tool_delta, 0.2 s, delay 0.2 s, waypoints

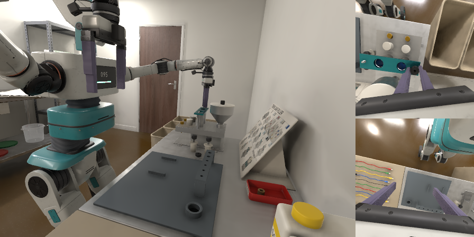R -194 47 528, 0 100 0, 22 0 97, 128. L 181 183 1143, 0 100 0, 0 0 100, 28. Base. Camera 394, 1 24 97, 100 -6 0

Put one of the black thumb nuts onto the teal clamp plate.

R499501500 L499499502500501494512 B500500500
